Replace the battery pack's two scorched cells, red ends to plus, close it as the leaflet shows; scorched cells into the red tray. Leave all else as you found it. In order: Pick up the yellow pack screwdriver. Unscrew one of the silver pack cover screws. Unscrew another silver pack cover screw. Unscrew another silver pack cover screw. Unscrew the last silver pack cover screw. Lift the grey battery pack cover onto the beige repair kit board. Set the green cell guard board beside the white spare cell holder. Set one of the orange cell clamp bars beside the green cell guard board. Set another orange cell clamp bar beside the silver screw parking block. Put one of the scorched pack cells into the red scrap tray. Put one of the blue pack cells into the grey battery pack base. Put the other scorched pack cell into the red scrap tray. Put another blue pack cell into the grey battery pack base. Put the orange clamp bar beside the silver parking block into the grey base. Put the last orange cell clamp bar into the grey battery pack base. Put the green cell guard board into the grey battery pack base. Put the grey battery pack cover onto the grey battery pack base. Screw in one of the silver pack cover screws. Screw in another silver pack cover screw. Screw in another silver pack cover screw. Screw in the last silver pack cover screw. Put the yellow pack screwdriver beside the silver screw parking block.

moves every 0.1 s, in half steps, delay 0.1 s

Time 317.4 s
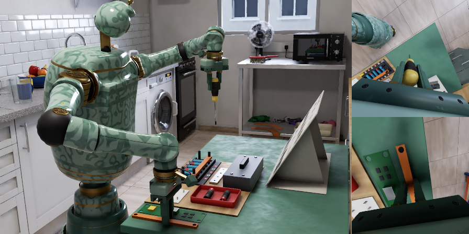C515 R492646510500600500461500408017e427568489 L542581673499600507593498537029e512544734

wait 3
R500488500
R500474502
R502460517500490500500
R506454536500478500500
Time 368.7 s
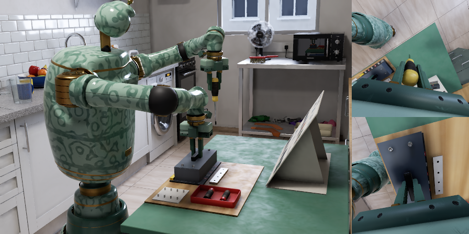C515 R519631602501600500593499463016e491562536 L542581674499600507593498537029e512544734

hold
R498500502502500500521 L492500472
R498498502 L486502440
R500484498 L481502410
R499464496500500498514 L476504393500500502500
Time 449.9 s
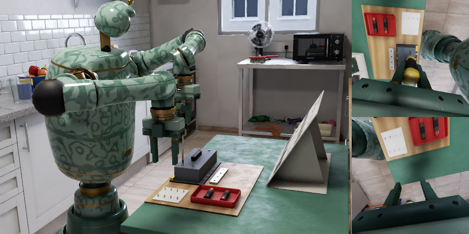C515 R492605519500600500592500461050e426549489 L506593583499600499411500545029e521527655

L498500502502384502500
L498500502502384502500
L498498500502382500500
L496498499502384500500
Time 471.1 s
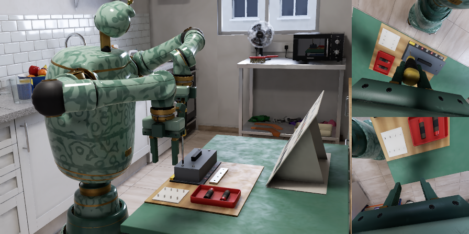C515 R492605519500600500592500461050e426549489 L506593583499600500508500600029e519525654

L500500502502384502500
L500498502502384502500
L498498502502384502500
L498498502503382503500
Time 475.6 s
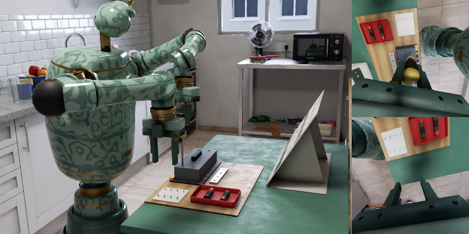C515 R492605519500600500592500461050e426549489 L506595583498600499428499570029e520526655

L500500500498548498500
L498500500498580498500
L500502500498556498500
L500502500500520500500
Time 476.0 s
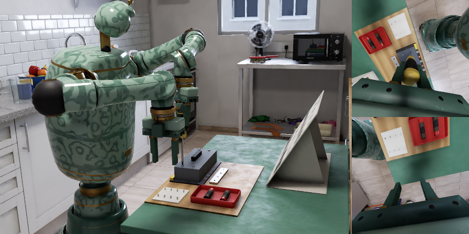C515 R492605519500600500592500461050e426549489 L506595583498600499454499589029e520526654

hold
hold
L498500502500490498500
L498500502500478500500
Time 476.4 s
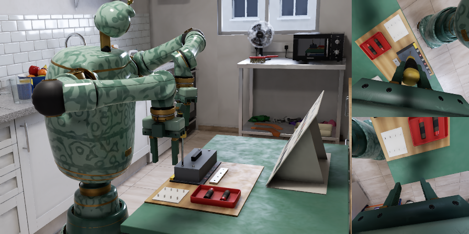C515 R492605519500600500592500461050e426549489 L506595583497600500461499592029e520527654

L500490502500482500500
L500480502500486500500
L498480502500452500500
L498488502502412498500
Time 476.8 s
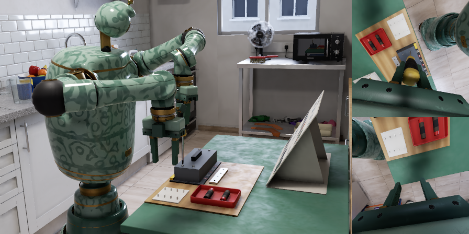C515 R492605519500600500592500461050e426549489 L506593583498600499450500586029e520525655

L500492500502394500500
L502494498502390502500
L507494497502390502500
L507494497502392500500
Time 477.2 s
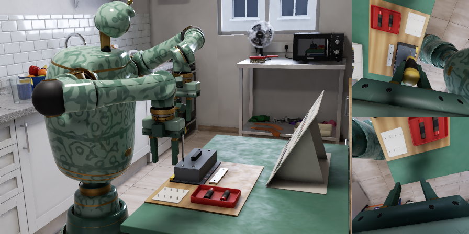C515 R492605519500600500592500461050e426549489 L507591583499600499404500529029e519524655

L509496496502392500500
L509498496500390502500
L511500494500390502500
L513498495502390502500
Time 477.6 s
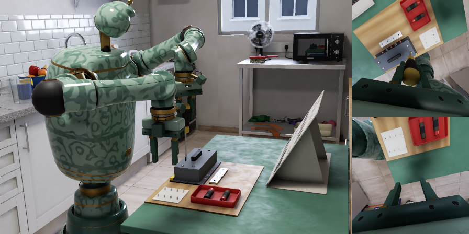C515 R492605519500600500592500461050e426549489 L509590582501600499414500449029e519524654

L511498494502390502500
L511500494502390502500
L511500494502390502500
L511500494502390502500
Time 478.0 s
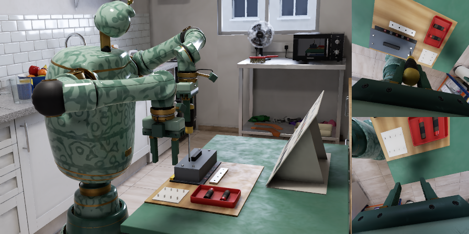C515 R492605519500600500592500461050e426549489 L512590580501600499481499402029e519525653

L507502495502392500500
L507504497502392500500
L507504497502390502500
L505504497500390502500e507516497
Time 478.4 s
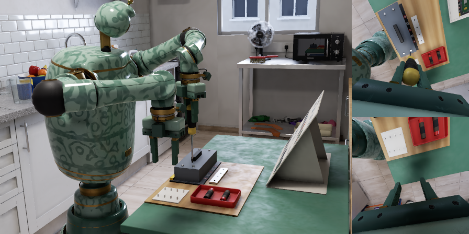C515 R492605519500600500592500461050e426549489 L514591579502600501560499420029e518526651

L502504498500390502500
L502502500502398502500
L502502500502436502500
hold
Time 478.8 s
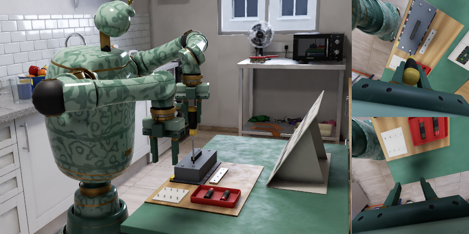C515 R492605519500600500592500461050e426549489 L515592579501600501599499489029e519528651

L498498500500496500500
hold
hold
L500500502
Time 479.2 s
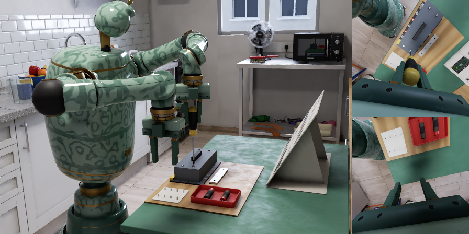C515 R492605519500600500592500461050e426549489 L515592579501600501600499499029e519528650

L500506502
L499510504500508500500
L497508503498544500500
L500506502498584498500
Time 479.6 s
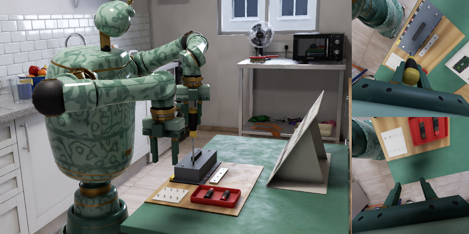C515 R492605519500600500592500461050e426549489 L515593579500600501600500492029e520529651

L500504502498602498500
L500502502498604498500
L500502502498606498500
L500502502499606496500
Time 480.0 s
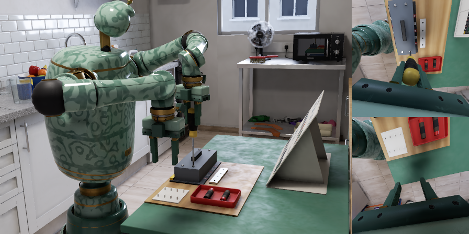C515 R492605519500600500592500461050e426549489 L515593579501600500568499426029e520528651

L500502502499606496500
L500502502498606498500
L500502502498606498500
L500502502499606496500
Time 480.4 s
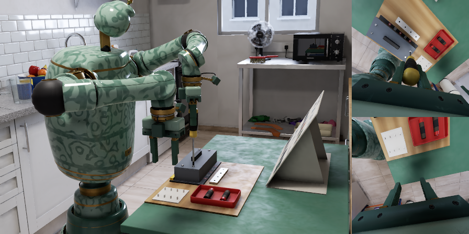C515 R492605519500600500592500461050e426549489 L515594580501600499494499400029e520528652

L500502502499606496500
L502502502498606498500
L502500502498606498500
L502500502498604498500
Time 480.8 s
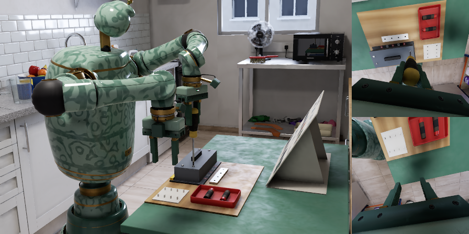C515 R492605519500600500592500461050e426549489 L515594580501600498424499435029e520528653

L502500502501604496500
L502502502501604496500
L502502502499604496500
L502502502498604498500
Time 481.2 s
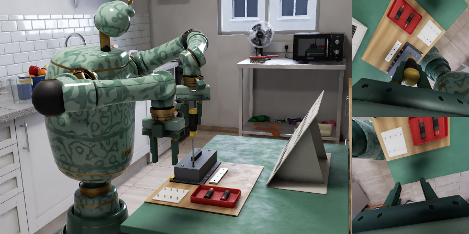C515 R492605519500600500592500461050e426549489 L515594580500600498400500510029e520527653

L502502500501604496500
L500502500501604496500
L500502500501604496500
L500502500499606496500
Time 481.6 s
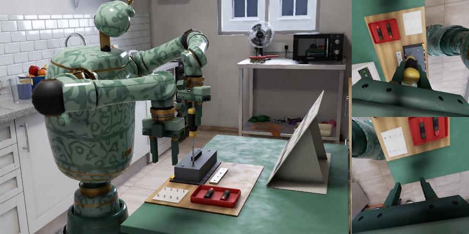C515 R492605519500600500592500461050e426549489 L515594580499600499437500578029e520527653

L500502500499606496500
L500502500501604496500
L500502500501604496500
L500500500501604496500
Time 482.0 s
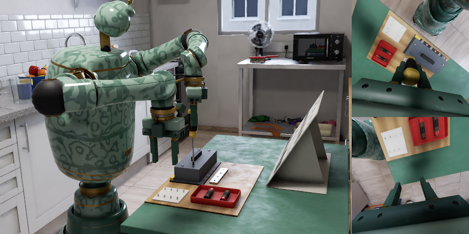C515 R492605519500600500592500461050e426549489 L515594579499600500512500599029e520527652

L500502502499604496500
L500502502498598498500
L500502500500562498500
hold
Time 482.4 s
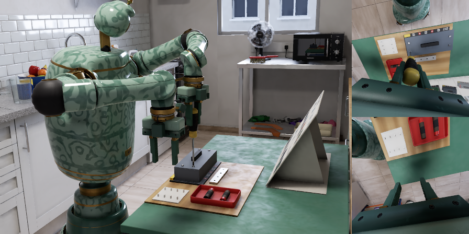C515 R492605519500600500592500461050e426549489 L515594579499600500576501566029e519527652

hold
hold
L500496502
L500492502500492498500
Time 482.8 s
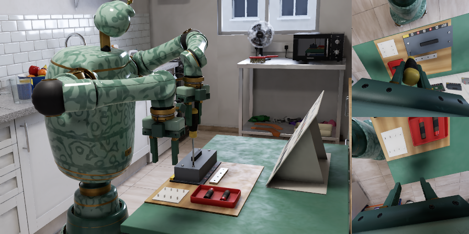C515 R492605519500600500592500461050e426549489 L515594579499600500578500563029e519527651

L500492502502450500500
L500496502502406502500
L500498502502388502500
L500498502502384502500
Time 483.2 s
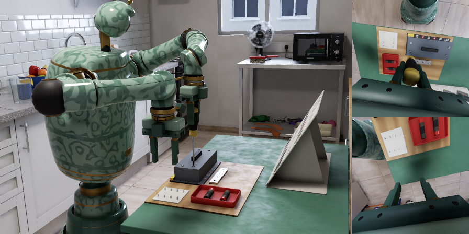C515 R492605519500600500592500461050e426549489 L515593579499600500540500592029e519526651

L500498502502384502500
L500498502500384502500
L500498502500384502500
L498498502502384502500
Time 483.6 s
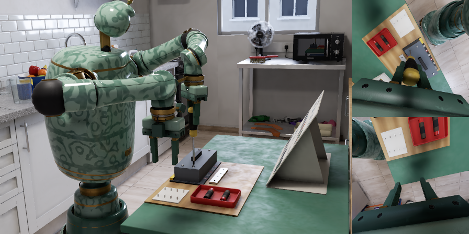C515 R492605519500600500592500461050e426549489 L515593580499600499454501589029e519527652

L498500502502382502500
L498500502502384502500
L498498502502384502500
L498498502502384502500
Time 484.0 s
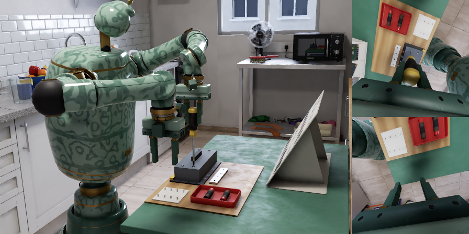C515 R492605519500600500592500461050e426549489 L515593580500600499402500520029e520527653

L498498500500384502500
L498498500502384502500
L498498502502384502500e503510495
L498500500502382502500
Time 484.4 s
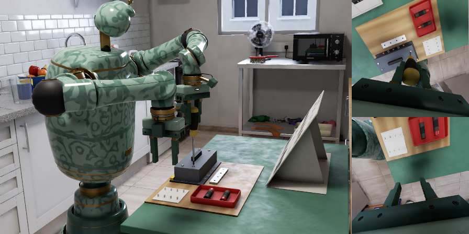C515 R492605519500600500592500461050e426549489 L515593580501600499422500437029e520527653

L498500500502382502500
L498498500502384502500
L498498500502384502500
L498500500502384502500
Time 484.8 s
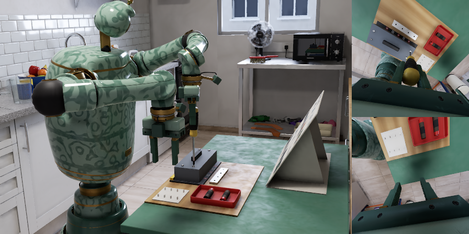C515 R492605519500600500592500461050e426549489 L515593580502600499500499400029e520528652

L498500500502384502500
L498498500502392502500
L500498500502432502500
L500498500500476500500
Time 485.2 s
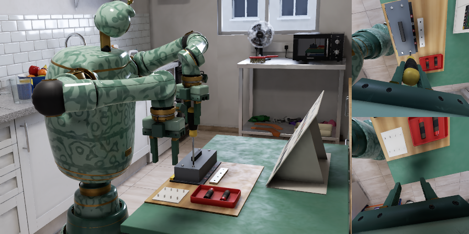C515 R492605519500600500592500461050e426549489 L514593579501600501573499432029e520529652

hold
hold
hold
L500504500
L500508500500502500500
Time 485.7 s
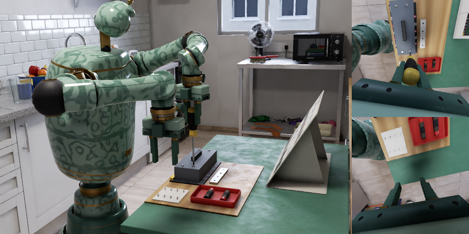C515 R492605519500600500592500461050e426549489 L515593579502600501576499435029e520529651

L500506502500540500500
L502504502498586498500
L500502502498610498500
L500502502499616496500
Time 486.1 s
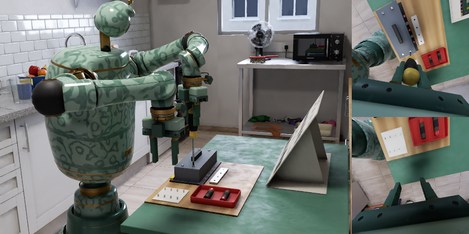C515 R492605519500600500592500461050e426549489 L515594579501600500543500409029e520530652

L500502502499618496500
L500502502499618496500
L499502504499618496500
L501502504498618498500
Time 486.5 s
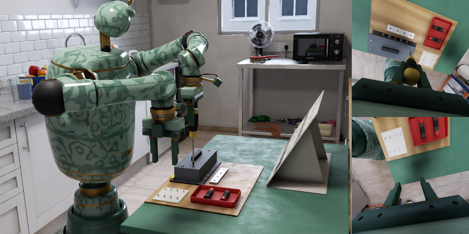C515 R492605519500600500592500461050e426549489 L515594580501600499456500410029e520529652

L502502502498618498500
L502502502499618496500
L502502502499618496500
L502502500499616496500
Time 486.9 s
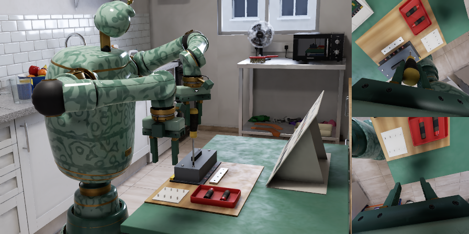C515 R492605519500600500592500461050e426549489 L515594580500600498402500478029e521528653

L502502500499616496500
L502502500499618496500
L502502500499618496500
L502502500499616496500
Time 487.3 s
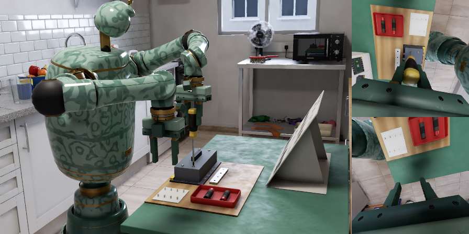C515 R492605519500600500592500461050e426549489 L515594580499600498421500562029e520528653

L500502500499618496500
L500502498499618496500
L500502498499616496500
L500502500499618496500
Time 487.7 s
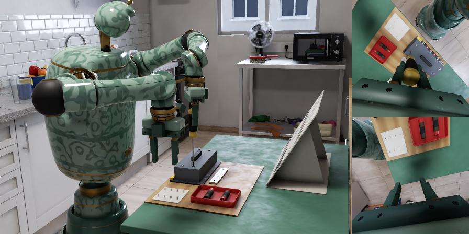C515 R492605519500600500592500461050e426549489 L515594579498600500498500600029e520528652

L500502500499618496500
L498502500499614496500
L498498502498578498500
L500492502500530498500
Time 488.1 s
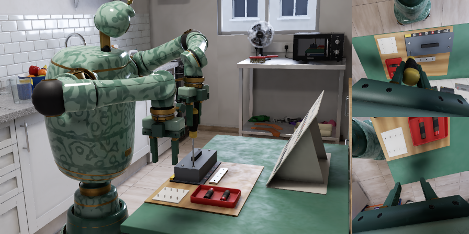C515 R492605519500600500592500461050e426549489 L515594579499600501574500568029e519527651

L500488502502494500500
L500492502502446500500
L500498500502404500500
L500498500502386502500
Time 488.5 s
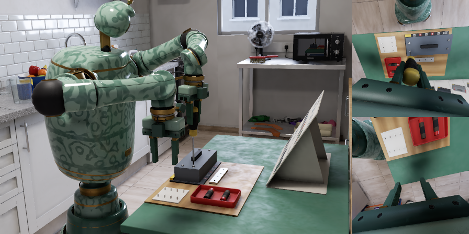C515 R492605519500600500592500461050e426549489 L515593579499600501557500582029e519527651

L500498502500384502500
L500498502500384502500
L500498502502384502500
L498500502502384502500
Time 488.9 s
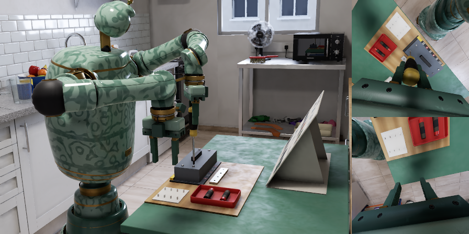C515 R492605519500600500592500461050e426549489 L515593580499600499472500596029e520527652

L498500502502384502500
L498498502502384502500
L498498502502384502500
L498498502502384502500
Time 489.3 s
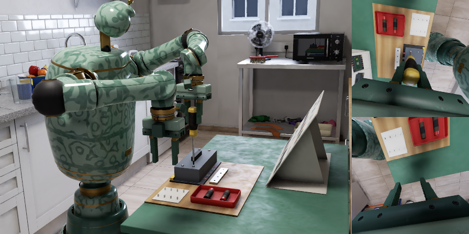C515 R492605519500600500592500461050e426549489 L515593580499600499408500539029e520527653

L498498502502384502500
L498500502502382502500
L498500500502384502500
L498498500502384502500
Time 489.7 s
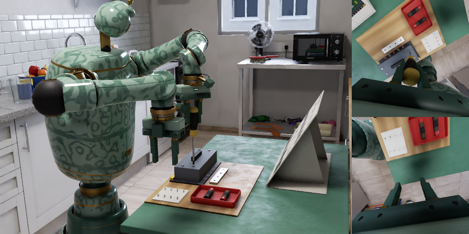C515 R492605519500600500592500461050e426549489 L515593580501600498412500453029e520527653

L498498500502384502500
L498498500502384502500
L498498500503382503500
L498498500503382503500
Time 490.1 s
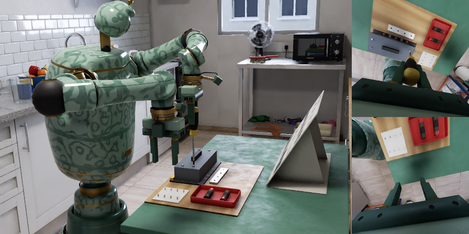C515 R492605519500600500592500461050e426549489 L515593579501600499481499402029e520527652

L498500500502384502500
L500500500502384502500
L500498500502396502500
L500498500502438500500
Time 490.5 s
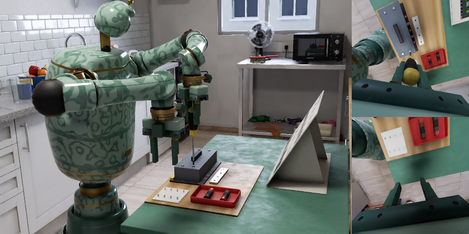C515 R492605519500600500592500461050e426549489 L515593579501600501563500422029e519528651

L498498500500478500500
hold
hold
L500500502
L500504502
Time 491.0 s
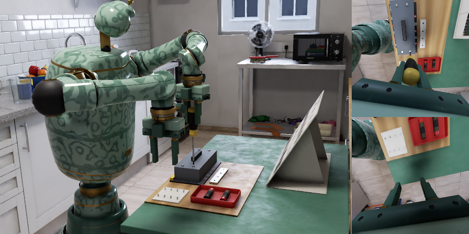C515 R492605519500600500592500461050e426549489 L515593579501600501576500435029e519528651

L500508502
L500508502500518500500
L500504502500564498500
L500502502499602496500
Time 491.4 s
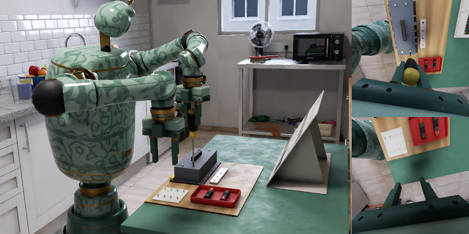C515 R492605519500600500592500461050e426549489 L515594579501600500573500431029e520528651

L499502504499614496500
L499502504498616498500
L500502502498618498500
L500502502499618496500
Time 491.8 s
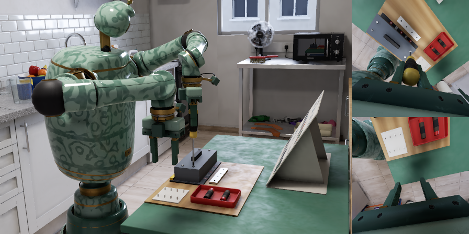C515 R492605519500600500592500461050e426549489 L515594580501600499499499400029e520528652

L500502502499618496500
L502502502498618498500
L502502502498618498500
L502502502499616496500
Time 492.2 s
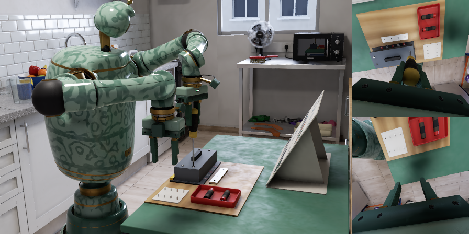C515 R492605519500600500592500461050e426549489 L515594580501600498422499438029e520528653

L502502502499616496500
L502502502501618496500
L502502500500618498500
L502502500500616498500
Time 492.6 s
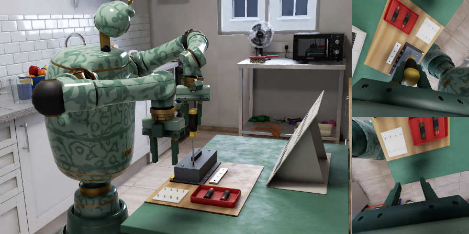C515 R492605519500600500592500461050e426549489 L515594580500600498402500522029e520528653

L502502500499616496500
L500502502499618496500
L500502500499618496500
L500502500499618496500
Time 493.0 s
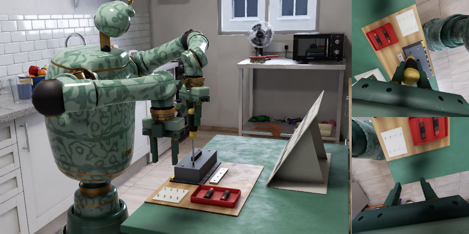C515 R492605519500600500592500461050e426549489 L515594580498600499455500589029e520528653

L500502500501618496500
L500502500501618496500
L500502500499618496500
L500500502498598498500
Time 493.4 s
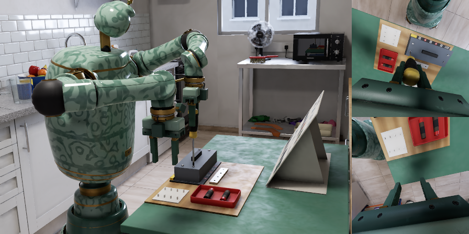C515 R492605519500600500592500461050e426549489 L515594579499600500542500591029e519527651

L500496502500552498500
L500490502
L500490502502472498500
L498494502502422500500
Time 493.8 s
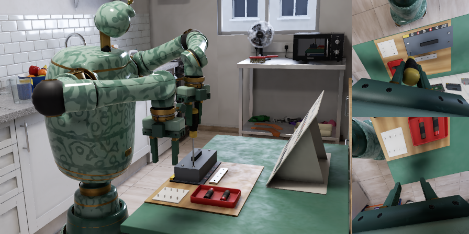C515 R492605519500600500592500461050e426549489 L515593579499600501577500563029e519527651

L500498500502392502500
L500498500502384502500
L500498502502384502500
L499498504500384502500
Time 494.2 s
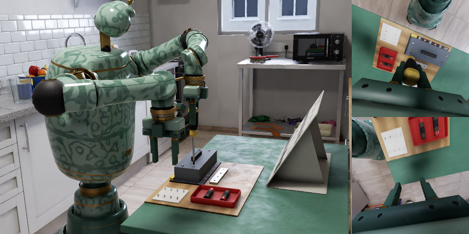C515 R492605519500600500592500461050e426549489 L515593579499600501516499599029e519527651

L497500503500384502500
L498500502502384502500
L500498500502384502500
L498498500502384502500
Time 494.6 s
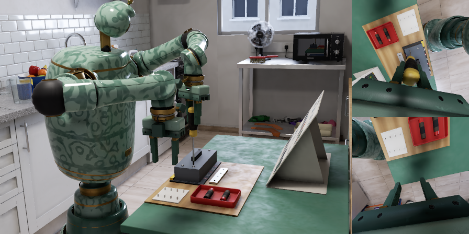C515 R492605519500600500592500461050e426549489 L515593580499600499434500575029e520527653

L498498502502384502500
L498498502502384502500
L498498502502382502500
L498500502502382502500
